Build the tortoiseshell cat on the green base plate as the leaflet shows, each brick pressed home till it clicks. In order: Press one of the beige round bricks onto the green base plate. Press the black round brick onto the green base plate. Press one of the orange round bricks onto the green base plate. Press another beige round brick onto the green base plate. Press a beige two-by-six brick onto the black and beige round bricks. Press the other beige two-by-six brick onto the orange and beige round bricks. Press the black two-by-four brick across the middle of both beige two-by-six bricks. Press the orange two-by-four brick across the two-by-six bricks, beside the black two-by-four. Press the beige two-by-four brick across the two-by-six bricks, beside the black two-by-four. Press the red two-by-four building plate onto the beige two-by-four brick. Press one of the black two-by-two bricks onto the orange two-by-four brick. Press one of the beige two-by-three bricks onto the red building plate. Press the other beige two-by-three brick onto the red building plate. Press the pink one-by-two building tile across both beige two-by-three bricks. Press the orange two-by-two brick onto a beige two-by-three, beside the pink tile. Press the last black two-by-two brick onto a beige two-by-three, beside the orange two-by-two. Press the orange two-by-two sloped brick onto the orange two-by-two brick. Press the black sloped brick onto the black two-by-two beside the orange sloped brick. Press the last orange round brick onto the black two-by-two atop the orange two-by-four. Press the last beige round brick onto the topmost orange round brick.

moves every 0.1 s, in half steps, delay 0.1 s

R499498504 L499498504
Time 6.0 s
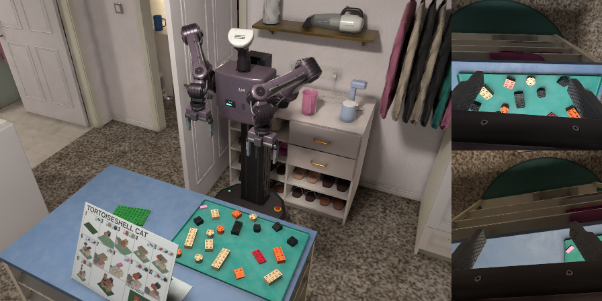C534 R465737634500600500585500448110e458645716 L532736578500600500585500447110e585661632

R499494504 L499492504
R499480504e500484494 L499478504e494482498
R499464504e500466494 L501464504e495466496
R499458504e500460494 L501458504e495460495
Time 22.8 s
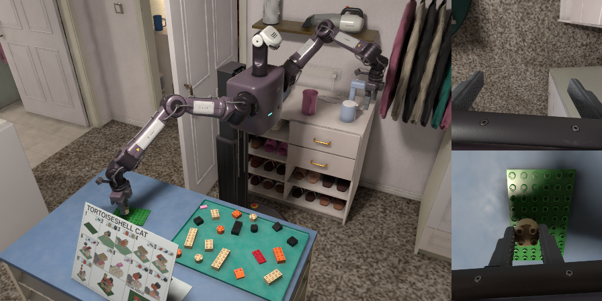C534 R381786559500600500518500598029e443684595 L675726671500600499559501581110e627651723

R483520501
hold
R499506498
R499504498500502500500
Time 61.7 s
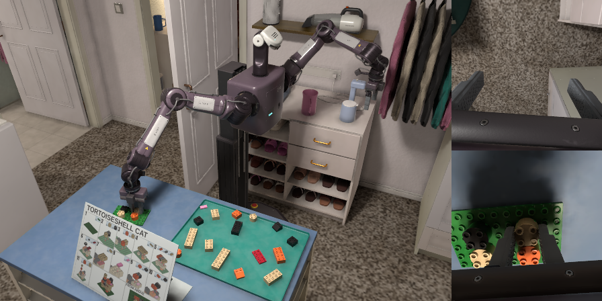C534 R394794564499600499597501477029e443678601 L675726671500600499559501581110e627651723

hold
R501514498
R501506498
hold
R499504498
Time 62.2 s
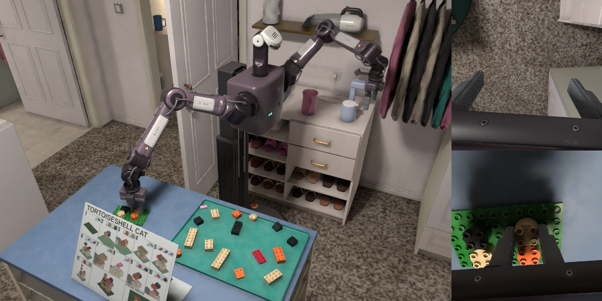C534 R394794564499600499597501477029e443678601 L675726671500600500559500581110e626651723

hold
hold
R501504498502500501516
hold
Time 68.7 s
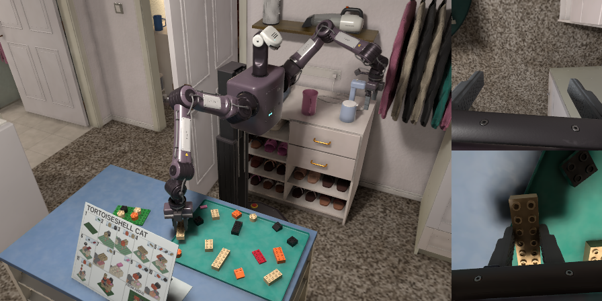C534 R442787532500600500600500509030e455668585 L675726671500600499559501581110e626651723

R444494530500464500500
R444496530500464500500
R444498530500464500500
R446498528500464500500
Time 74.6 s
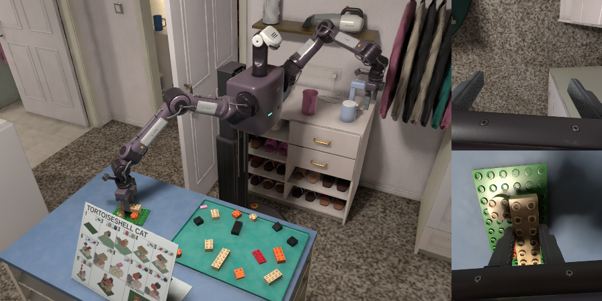C534 R386789567500600500523500597030e448675591 L675726671500600500559501581110e627651723

R499504498500500500540
R499504498500500500540
R501504498500500500540
R501504498502500501540
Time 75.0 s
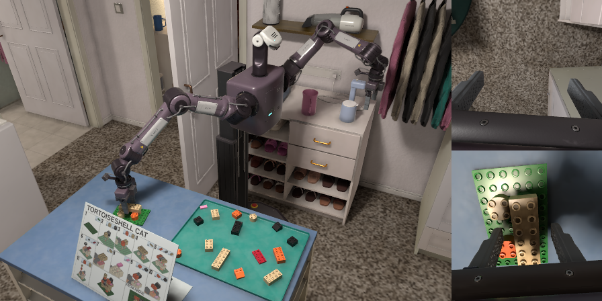C534 R386789567500600500523500597071e448675591 L675726671500600499559501581110e627651723

R499504496502500501539
hold
hold
hold
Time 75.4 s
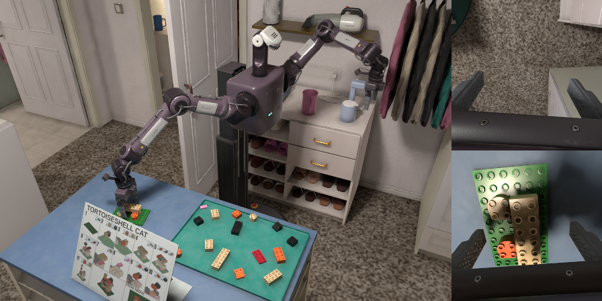C534 R386789567500600500523500597110e448676590 L675726671500600500559501581110e627651723

R501502498
R511504491
R526506480
R545504467501502498500
R558500456500504500500
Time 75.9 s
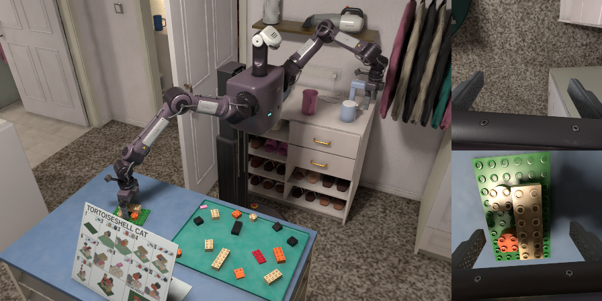C534 R392789563501600500523500597110e450673589 L675726671500600499559500581110e627651723

R572498446500506500500
R582496440500506500500
R584496439500506500500
R585496437500506500500
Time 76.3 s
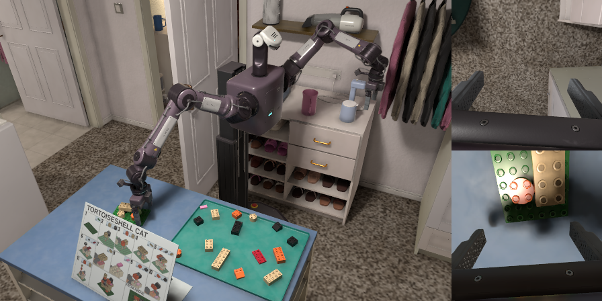C534 R409788551500600500528500596110e456667585 L675726671500600500559500581110e627651723

R585498437500506500500
R585498437500506500500
R583498436501508498500
R583498436502508499500
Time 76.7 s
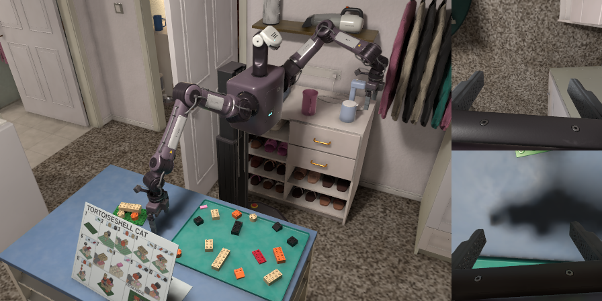C534 R428786537500600500533500594110e460665582 L675726671500600500559500581110e626651723

R585498437502506501500
R585498437500506500500
R582498438500508500500
R585498437500508500500
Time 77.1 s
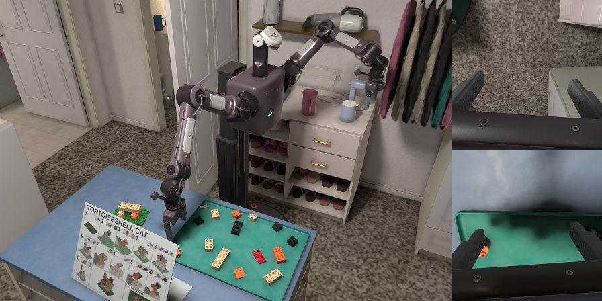C534 R445785526500600500538500593110e463665578 L675726671500600500559500581110e626651723

R585498435500506500500e520492489
R583498434500506500500
R585498435500506500500
R585496435500506500500
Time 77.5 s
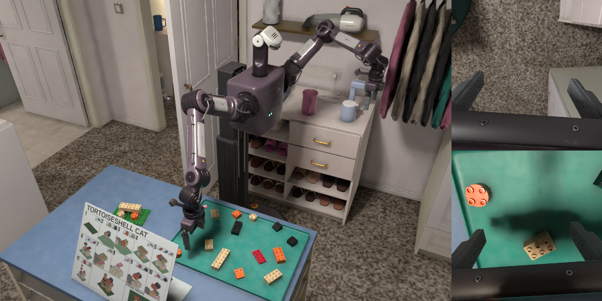C534 R466784511500600500543500590110e469670569 L675726671500600500559500581110e626651723

R581500436500504500500
R578504439500504500500
R567510446
R554514455500502500500e520502487
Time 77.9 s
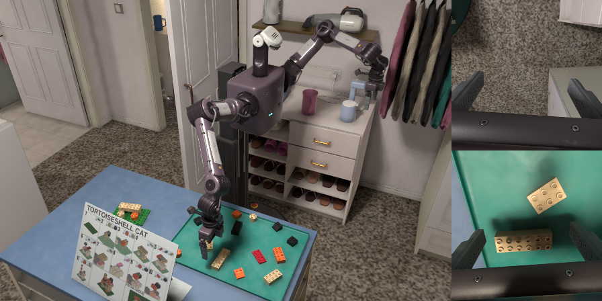C534 R480784500500600500547500588110e473675563 L675726671500600500559500581110e626651723

R537518467
R521522477
R511516484498500499500
hold
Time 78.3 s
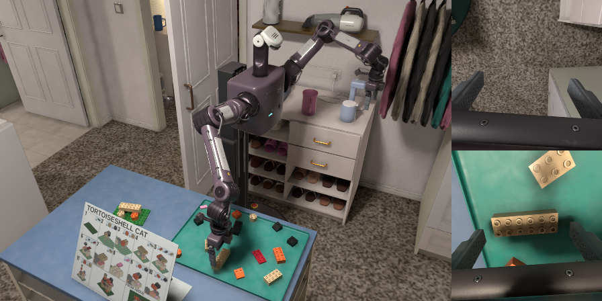C534 R487787496500600500548500588110e478680558 L675726671500600500559500581110e626651724

hold
hold
R503516490
R501526490501498502500
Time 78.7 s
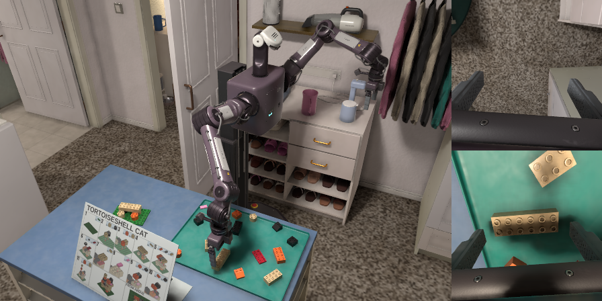C534 R487788496500600500548500588110e478681558 L675726671500600499559501581110e626651724

R501532490
R501534488
R505530491
R505522491
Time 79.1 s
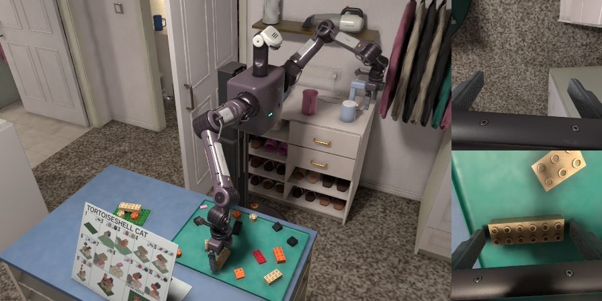C534 R486793496499600500547500588110e478684556 L675726671500600500559500581110e626651723

hold
R503508490500500500500
hold
hold
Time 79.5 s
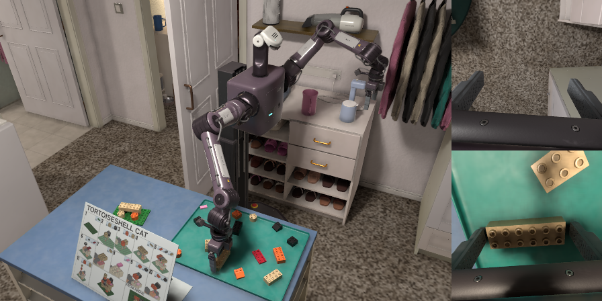C534 R486794496500600500547500588110e478685556 L675726671500600500559501581110e626651724

R503506488500500500460
R503506488500500500460
R505506491502500501460
R505506491
R503506488500498500460
R503506488500498500460
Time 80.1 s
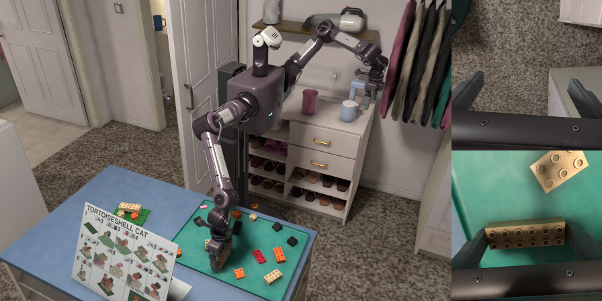C534 R486795496500600500548500588095e478686556 L675726671500600500559501581110e626651724

R505506491500500500490
R505506491500500500490
R503498490500502500490
R500484494502504501500
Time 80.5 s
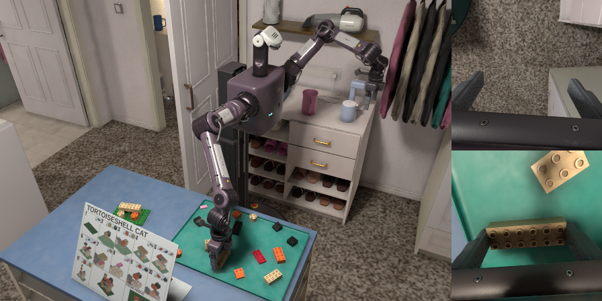C534 R486794496500600500547500588094e477685556 L675726671500600500559500581110e626651724

R490470499502508501500
R472464511500512500500
R454466524500516500500
R436474536502522501500
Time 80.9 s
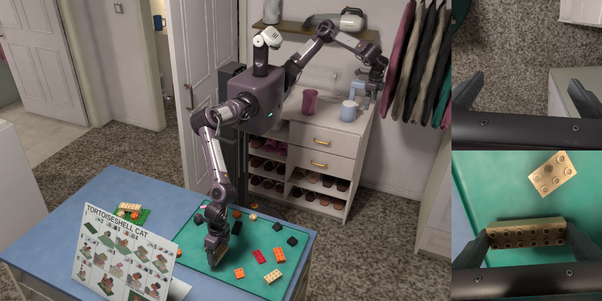C534 R481787498500600500554500584094e473678561 L675726671500600500559501581110e626651724

R426482541502526501500
R418490545502528501500
R416494547502530501500e467452559
R416494547502532501500e470454560
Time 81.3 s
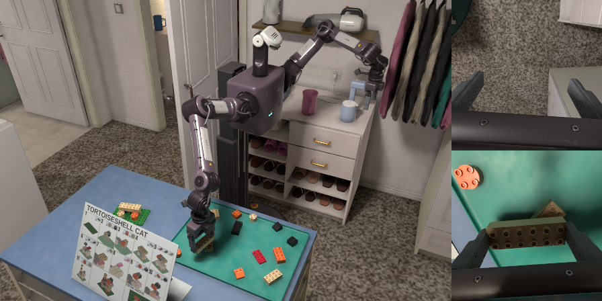C534 R467783508500600500568500573094e467673568 L675726671500600499559501581110e626651723

R416494547500532500500
R416494547500532500500
R414496548501534502500
R414496546501534502500
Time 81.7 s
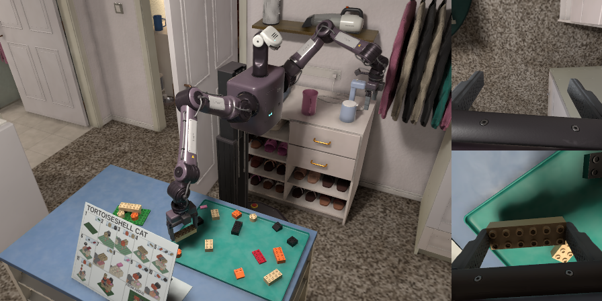C534 R448781520500600500584500554094e461668578 L675726671500600499559501581110e626651723

R414494546502534501500
R414494546500532500500
R414494548499532502500
R415494549501534502500
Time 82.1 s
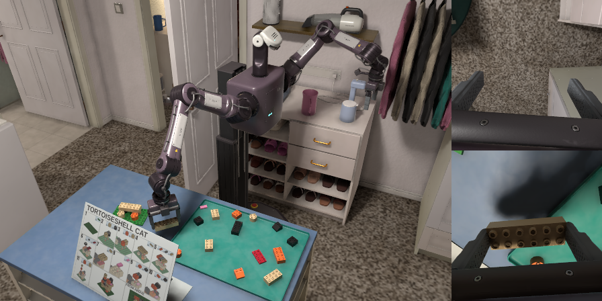C534 R427779533500600500596500528094e455667588 L675726671500600499559501581110e626651723

R415494549502532501500
R416494547500530500500
R414494546499530502500
R414496548502530501500
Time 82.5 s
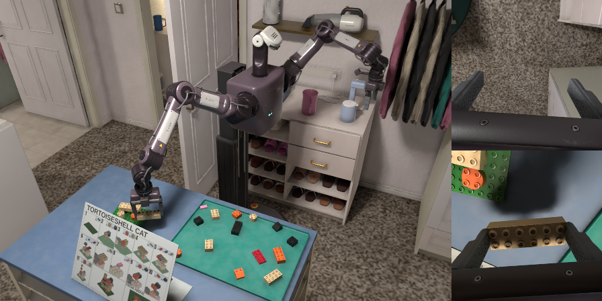C534 R410777543500600500600500506094e451668592 L675726671500600499559501581110e626651723

R418498547502526501500
R425504543499522502500
R436510534499518502500
R449516527500514500500
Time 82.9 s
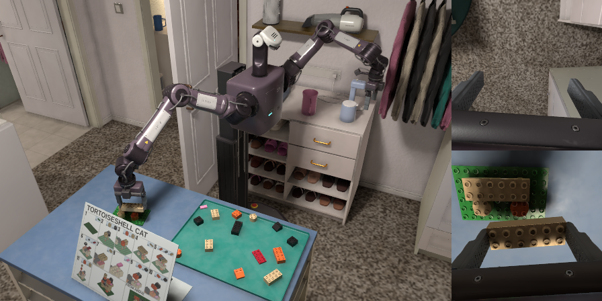C534 R391776555500600500599500484094e446673597 L675726671500600499559501581110e626651723

R466520517502510501500
R481522507
R492518500499502502500
hold
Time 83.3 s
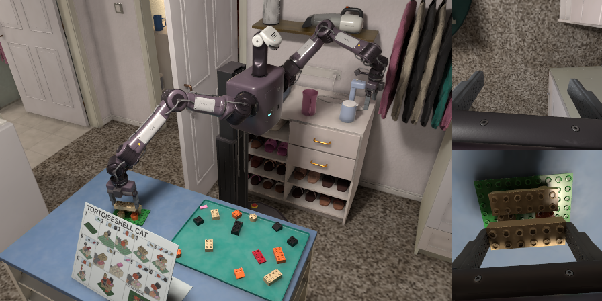C534 R384780559500600501597500478094e444678597 L675726671500600499559501581110e627651723

hold
hold
hold
hold
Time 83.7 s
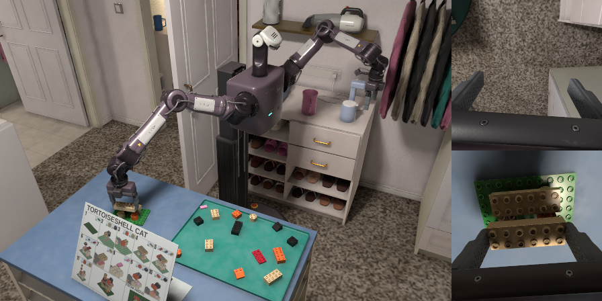C534 R384780559499600500597501477094e444678597 L675726671500600500559501581110e627651723

hold
R497504497
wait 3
R499508496501500498500
R502512494
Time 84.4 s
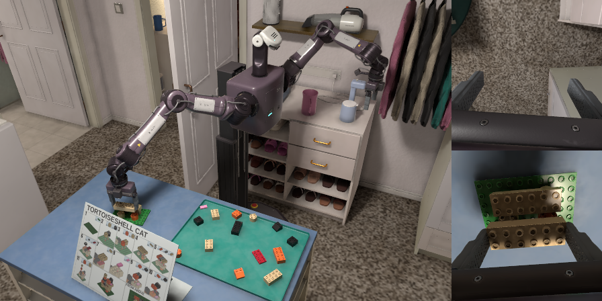C534 R384781559499600500597501477094e444678597 L675726671500600499559501581110e627651723

R502522494
R501530496
R499528498
R498524499
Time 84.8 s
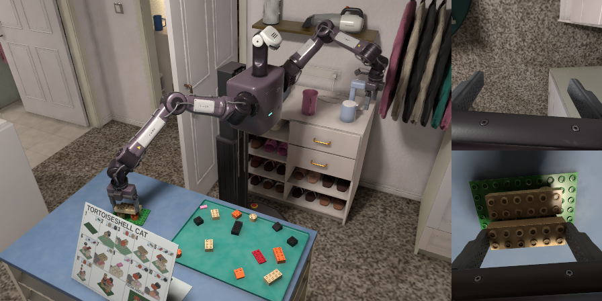C534 R384784559500600500597500477094e443680596 L675726671500600499559501581110e627651723

R500518500e498492516
R501514498
R499510498500502500500
R499508498
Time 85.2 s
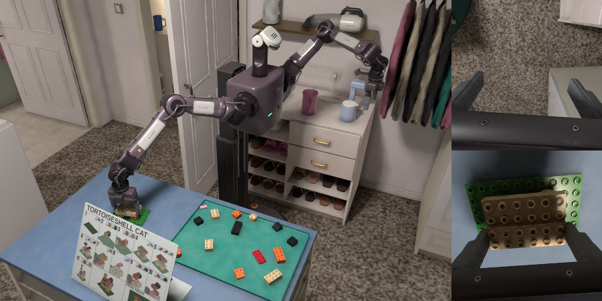C534 R384788559500600500597500477094e443682596 L675726671500600499559501581110e626652723

hold
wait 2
R499512496
R501520496
R501526498
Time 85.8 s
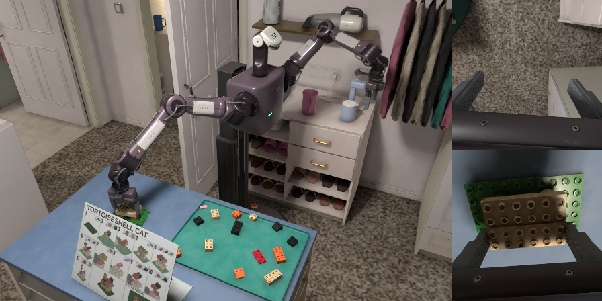C534 R384788559500600500597500477094e443683596 L675726671500600499559501581110e626652723

R501532498
R501534498
R501534498
hold
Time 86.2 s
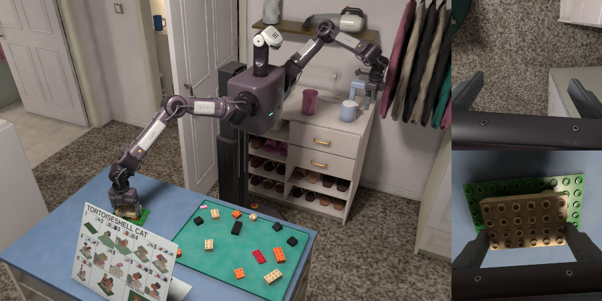C534 R384789559500600499597500477094e442684595 L675726671500600499559501581110e626651723

R503532497
R501520496
R501508496
R499506496
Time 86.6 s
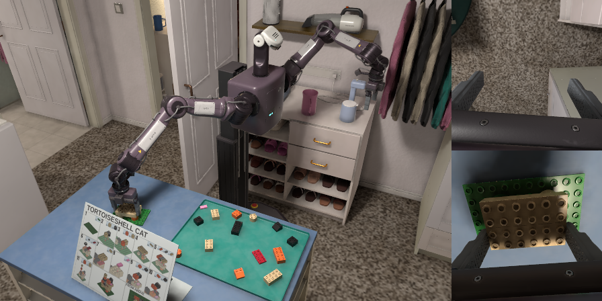C534 R384789559500600500597500477094e443684595 L675726671500600499559501581110e626652723

hold
R501506498
hold
R501506498501500498514
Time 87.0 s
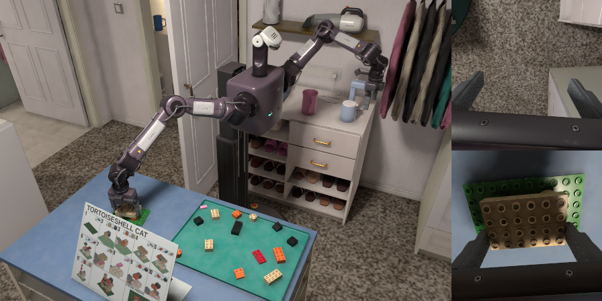C534 R384789559500600500597500477094e443683596 L675726671500600500559500581110e626652723

hold
hold
hold
R499500498
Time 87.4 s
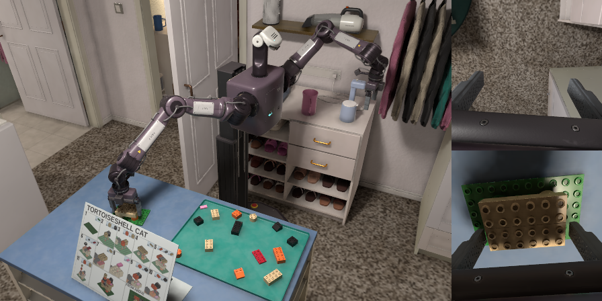C534 R384790559501600500597499477108e442683596 L675726671500600500559500581110e626652723

R499488498
R501474496
R510466494500496500500
R523466494502490501500
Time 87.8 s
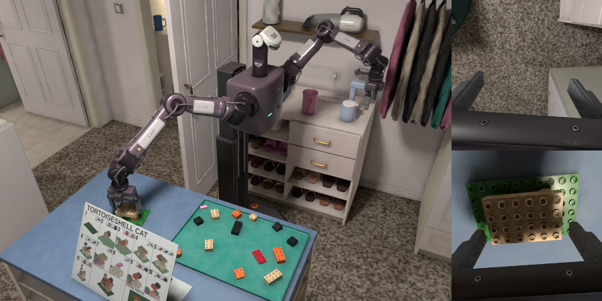C534 R385785559501600500597499477108e443681596 L675726671500600500559500581110e626652723

R547474488502484501500
R571484483500478500500
R587492479500472500500
R596498477500470500500e524444526
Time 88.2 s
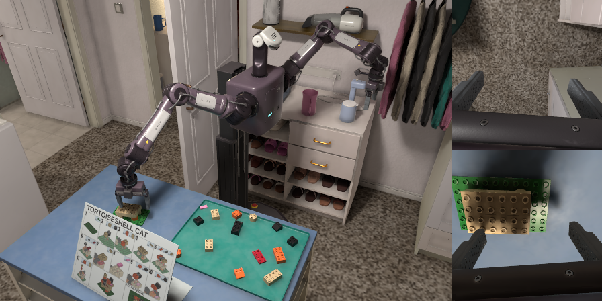C534 R397779557500600500600500491108e447671598 L675726671500600500559500581110e626652723

R596504477501468498500e526450520
R594506477501466498500
R591506478501466498500
R589506480500466500500
